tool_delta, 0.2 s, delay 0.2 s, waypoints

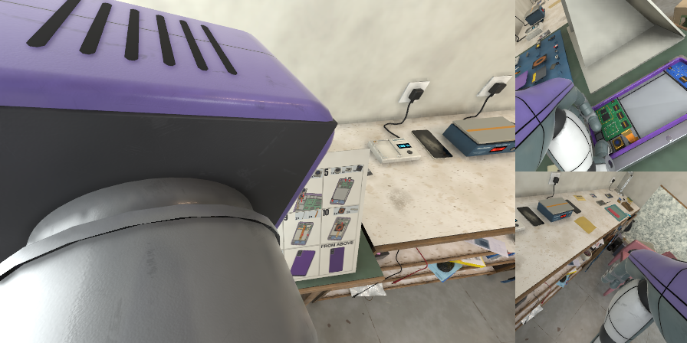R 300 131 19, 0 100 0, 94 0 34, 96, tips 15 -12 123, 21 106 124, 4 106 125, -13 107 122. L -307 524 265, -4 99 -9, -99 -5 -14, 6, tips 17 -32 106, 18 -62 108, 6 -43 74, -10 -40 66. Base. Head 70 50. Camera 1397, 0 76 65, 100 0 0

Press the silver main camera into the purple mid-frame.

R500499500500500500500 L500500500500499500501t500500500i499500501m500500500r500500500 B500500500
